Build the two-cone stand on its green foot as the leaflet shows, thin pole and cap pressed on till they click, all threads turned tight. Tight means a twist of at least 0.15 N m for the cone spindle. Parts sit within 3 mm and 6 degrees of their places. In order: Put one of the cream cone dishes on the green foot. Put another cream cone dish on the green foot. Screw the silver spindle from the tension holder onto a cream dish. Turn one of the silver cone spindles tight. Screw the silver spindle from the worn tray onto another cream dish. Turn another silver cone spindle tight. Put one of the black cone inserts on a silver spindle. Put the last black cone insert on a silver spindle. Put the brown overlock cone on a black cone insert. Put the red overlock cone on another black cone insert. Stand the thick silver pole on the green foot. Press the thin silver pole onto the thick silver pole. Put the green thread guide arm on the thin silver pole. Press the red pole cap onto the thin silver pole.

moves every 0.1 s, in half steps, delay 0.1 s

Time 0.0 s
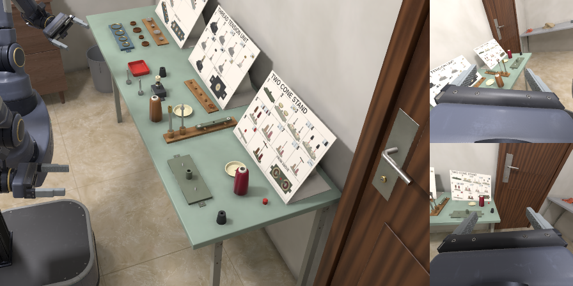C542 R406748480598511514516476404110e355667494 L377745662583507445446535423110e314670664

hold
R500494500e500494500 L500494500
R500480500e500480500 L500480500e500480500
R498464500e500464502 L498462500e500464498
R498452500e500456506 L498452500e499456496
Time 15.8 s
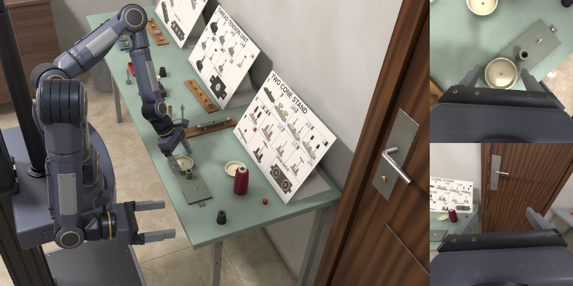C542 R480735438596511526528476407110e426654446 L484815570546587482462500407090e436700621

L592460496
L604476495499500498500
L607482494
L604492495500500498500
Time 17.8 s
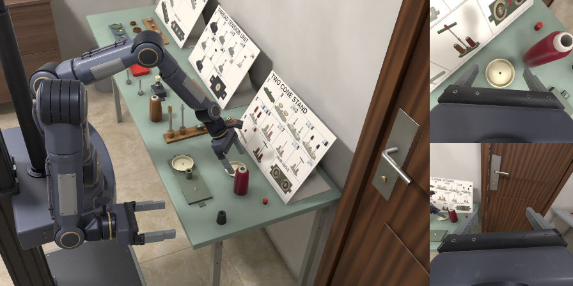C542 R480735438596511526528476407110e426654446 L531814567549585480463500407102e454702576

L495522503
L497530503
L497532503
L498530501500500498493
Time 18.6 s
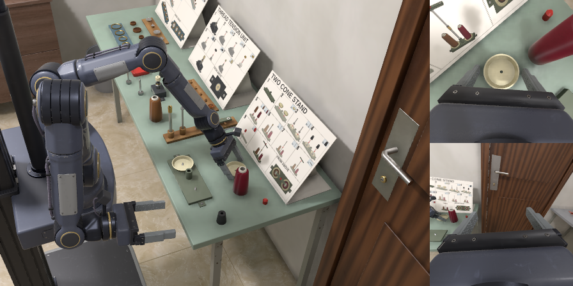C542 R480735438596511526528476407110e426654446 L530823567549585481463501407095e456709581

L498498500498500500477
hold
L498498501500500500500
hold
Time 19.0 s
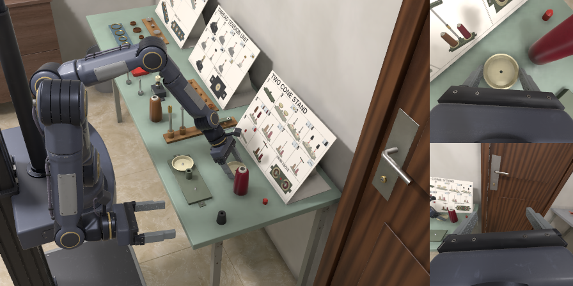C542 R480735438596511526528476407110e426654446 L530824567549585480463500407078e456710582

hold
hold
L496486499
L492474498500502500500
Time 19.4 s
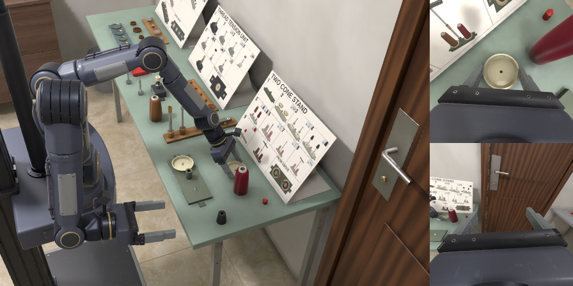C542 R480735438596511526528476407110e426654446 L530824567549585480463500407078e456710581

L477456494500506500500
L459446492500510500500
L437446486500512500500
L419452480500512500500
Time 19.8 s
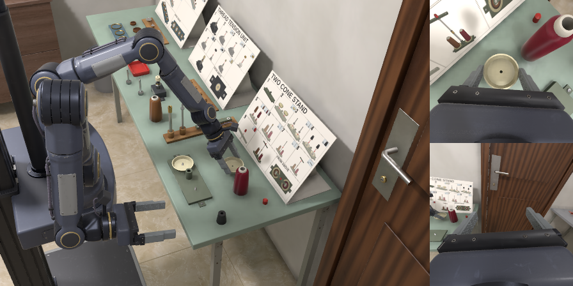C542 R480735438596511526528476407110e426654446 L526815566549585478459500409078e453701583

L407462475500514500500
L404472474498514501500
L402482473498514501500
L404492474500514500500
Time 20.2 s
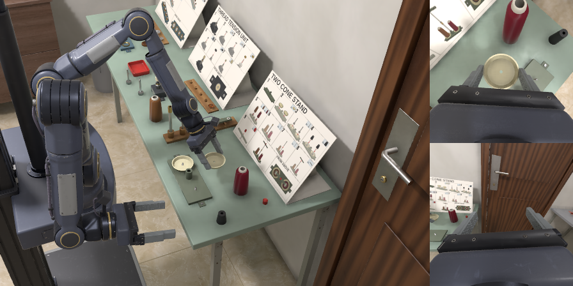C542 R480735438596511526528476407110e426654446 L507807561546585474450500413078e444691599

L413508476500514500500
L432520483500514500500
L455524489498510501500
L477522492498506501500
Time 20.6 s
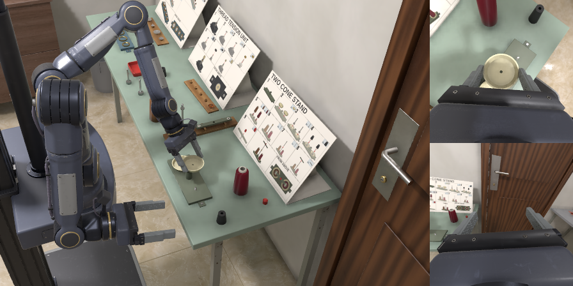C542 R480735438596511526528476407110e426654446 L489808557543585470442501419078e438696614

L490512498500502500500
hold
hold
hold
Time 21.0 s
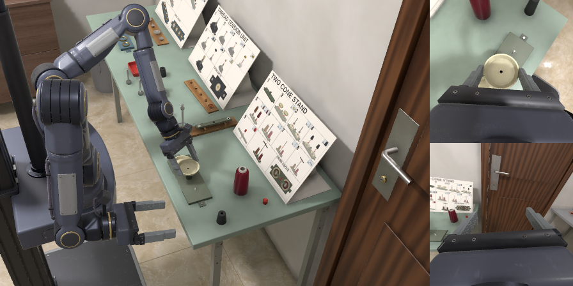C542 R480735438596511526528476407110e426654446 L487811556542585468440500420078e438700617

L502502492
L504502483
L512504470
L516506463
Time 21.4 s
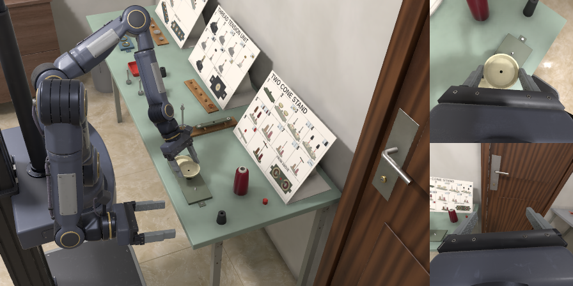C542 R480735438596511526528476407110e426654446 L488812553542585468440500420078e440700616

L518510455
L518512455
L517512457
L515510465
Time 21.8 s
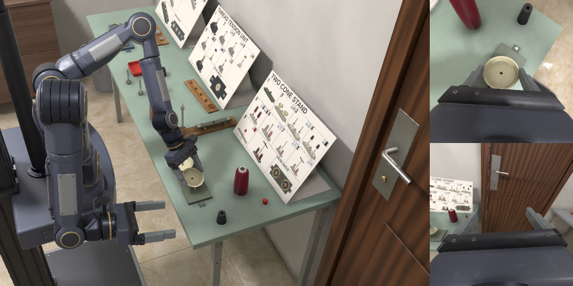C542 R480735438596511526528476407110e426654446 L492814544542585468440500420078e445702608

L508512477
L502514490
L499514498
L500514502
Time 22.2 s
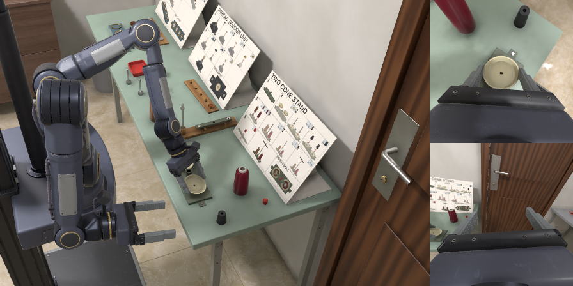C542 R480735438596511526528476407110e426654446 L494817540542585468440500420078e449706604

L498518501
L497524503
L497522503
L496514501
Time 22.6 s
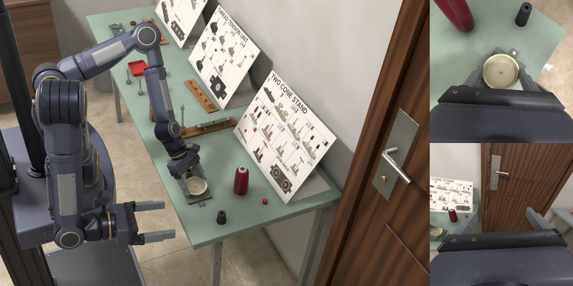C542 R480735438596511526528476407110e426654446 L494820540543585468440500420078e449710605

hold
hold
hold
L496500501500500500512
hold
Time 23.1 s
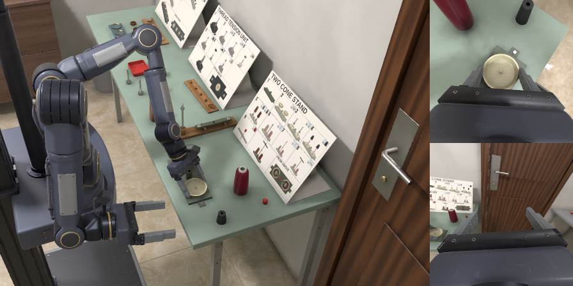C542 R480735438596511526528476407110e426654446 L494821540543585468440500420077e450711606

hold
hold
hold
hold
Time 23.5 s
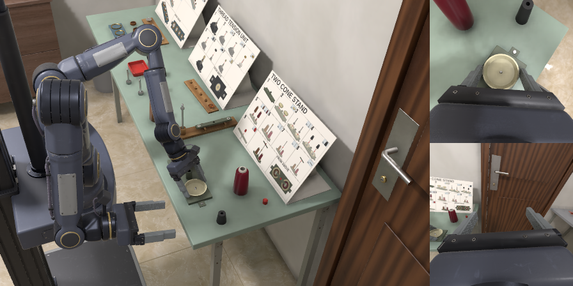C542 R480735438596511526528476407110e426654446 L494821540543584468440500420089e450712606

hold
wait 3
L500498500
hold
hold
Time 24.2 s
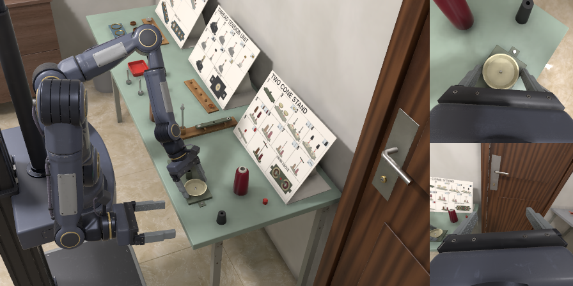C542 R480735438596511526528476407110e426654446 L494821540543585468440500420089e450711606

hold
L498486501
L495470505500496502460
L486452515499488504460
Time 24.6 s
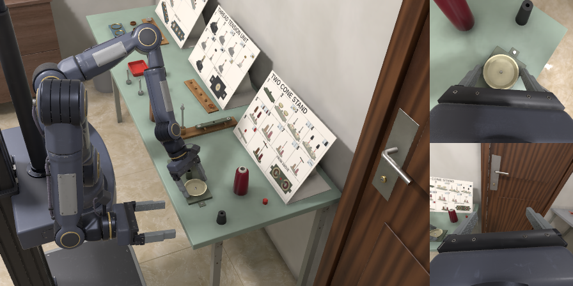C542 R480735438596511526528476407110e426654446 L494819540543585468440500420089e449710605

L477444527497480505460e472434503
L464446547496472509500e462438519
L451452564495466511460e451446537
L440462576495462511464
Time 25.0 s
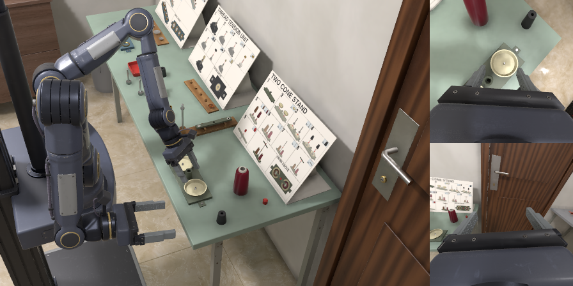C542 R480735438596511526528476407110e426654446 L488808548543586473455495411063e444698607

L435470579495462511500
L431474586495464511500
L431476586495464511500
L429476587495462511500
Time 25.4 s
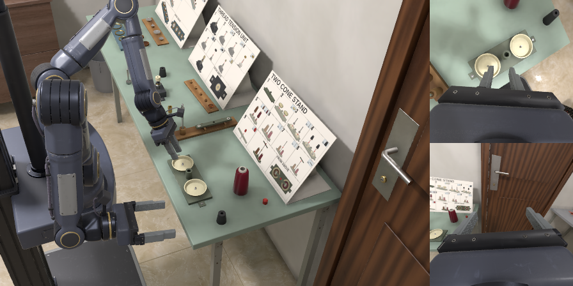C542 R480735438596511526528476407110e426654446 L475801565542589482481489402034e431689619

L429476587495462511500
L428476589497464514500
L431478586497464514500
L435478587495464511500
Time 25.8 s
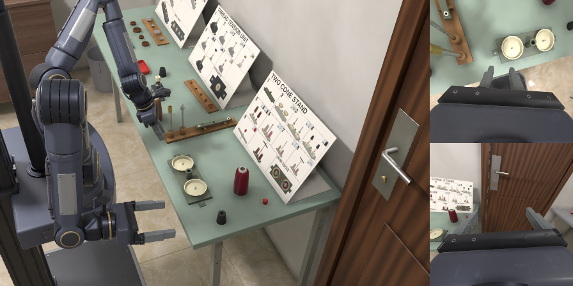C542 R480735438596511526528476407110e426654446 L460796584538592490510485402034e413679625

L438480590495464511500
L451486579496470509500
L465490567498474508500e475466467
L471492565498476508500e467484492
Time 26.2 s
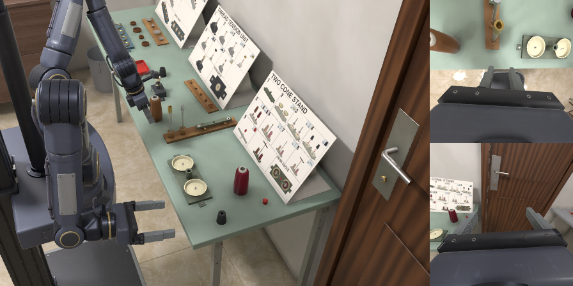C542 R479735438596511526528476407110e426654446 L449793602533594495535483408034e399668621

L471492575498472510500e445502523
L464494592495468511500
L464496602495464511500
L469496608495464511500
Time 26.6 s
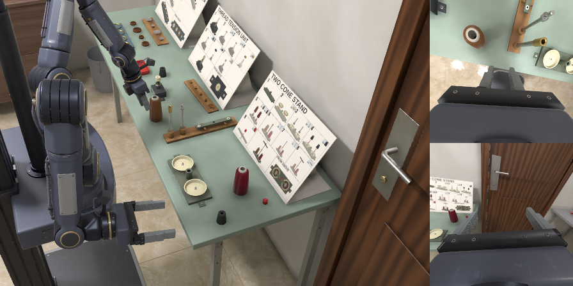C542 R480735438596511526528476407110e426654446 L442791620526596500555484418034e388667624

L475498607495464511500
L478500606495464511500
L477500610495462511500
L477500610495462511500
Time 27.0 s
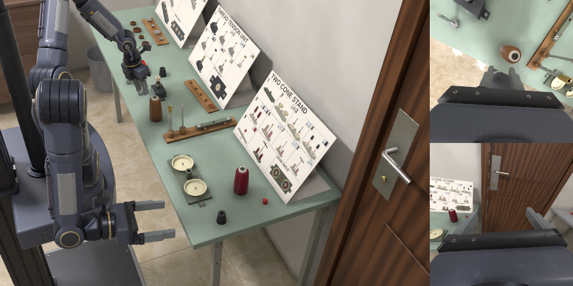C542 R480735438596511526528476407110e426654446 L437791643518598502577487437034e380672630

L477500608497464512500
L478502606497464512500
L477506599497462512500
L479514592495464511500
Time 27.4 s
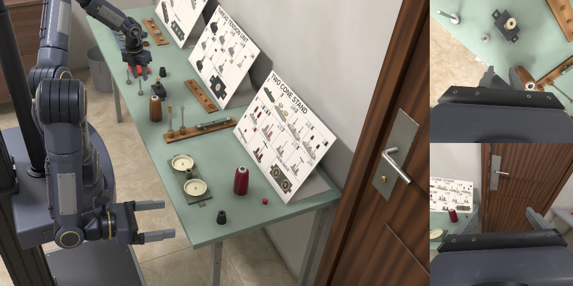C542 R480735438596511526528476407110e426654446 L433792667509600502592493461034e379678635

L483526574496468509500
L485540558498470510500
L491538535500478508500
L496530516501488504500
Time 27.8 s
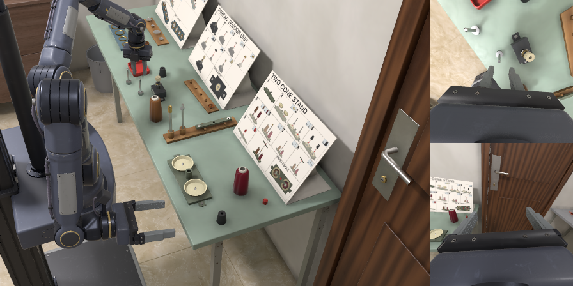C542 R479735438596511526528476407110e426654446 L430798682501600500599499484034e384688642

L499518504
hold
hold
hold
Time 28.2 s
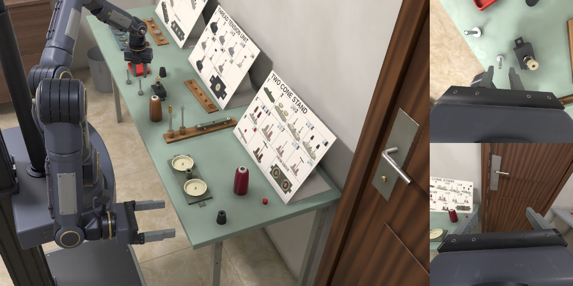C542 R480735438596511526528476407110e426654446 L430802683500600500599500487034e386691644

hold
hold
L499498498
hold
L499498498
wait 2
L498506500500498500500
L496514499
L494530499
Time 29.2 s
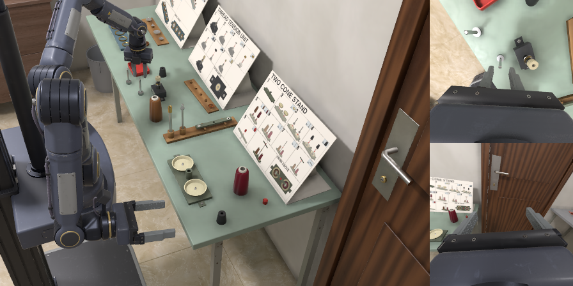C542 R480735438596511526528476407110e426654446 L430802683500600500599500488034e386691644

L494542499
L497548497
L498542500498500500493
L498530500
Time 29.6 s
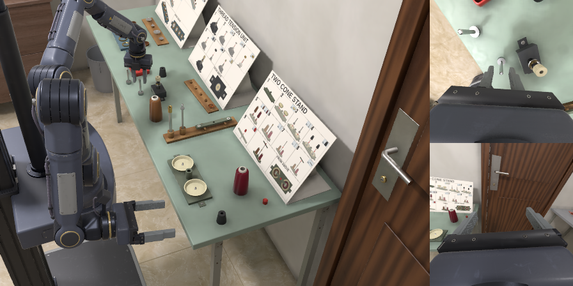C542 R480735438596511526528476407110e426654446 L429811683500600500599500488034e387696646

L498516500
L499506498
hold
hold
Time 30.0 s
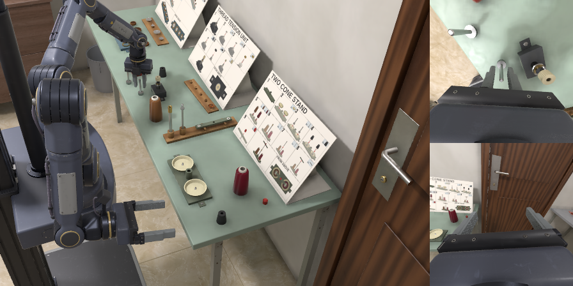C542 R480735438596511526528476407110e426654446 L429815683500600499599500488027e388700648

L498498500502500499473
hold
L498498500500500500500
hold
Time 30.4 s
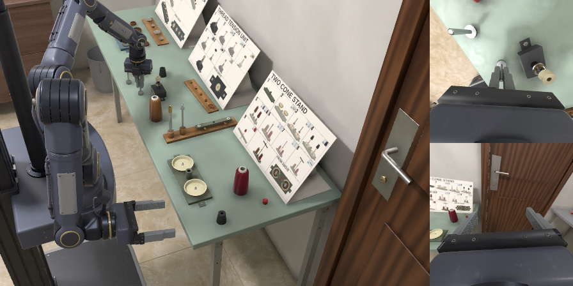C542 R480735438596511526528476407110e426654446 L429815683500600500599500488007e388700648

L500498498
hold
hold
hold
L499484498
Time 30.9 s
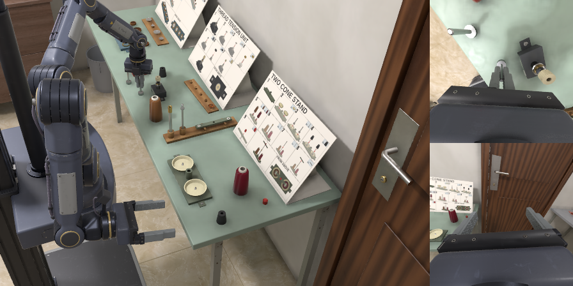C542 R480735438596511526528476407110e426654446 L429815683500600500599500488007e388700648

L499466496
L501440488500504500500
L504420476500508500500
L507416456500510500500
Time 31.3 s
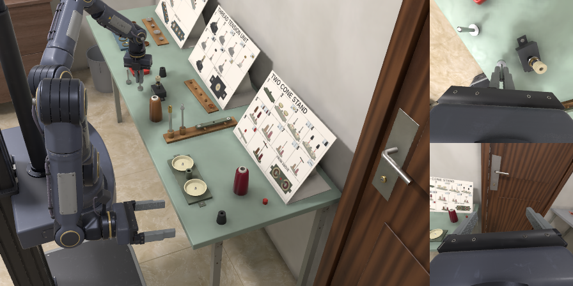C542 R480735438596511526528476407110e426654446 L429806681500600500599500486007e386695646

L510422436500510500500
L515440417500510500500
L516462405498510500500
L518480395498510500500
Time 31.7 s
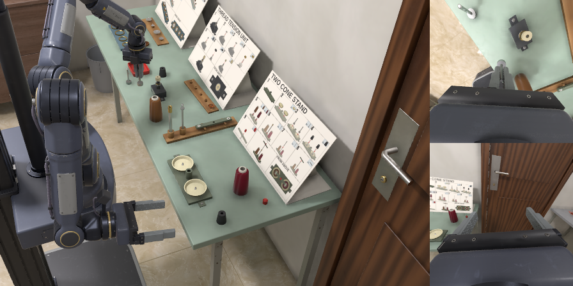C542 R479735438596511526528476407110e426654446 L432792667500600500598500479007e383681637

L519490391500510500500
L519496391500510502500
L519498391498508501500
L519498391498508500500
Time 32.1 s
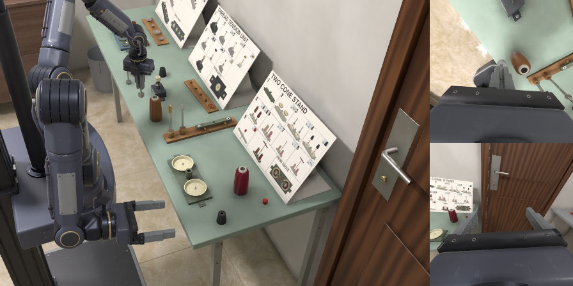C542 R480735438596511526528476407110e426654446 L436790643500600500596500471007e386673630

L517500393500508500500
L521500392500510500500
L525498391500510500500
L531498392498508500500
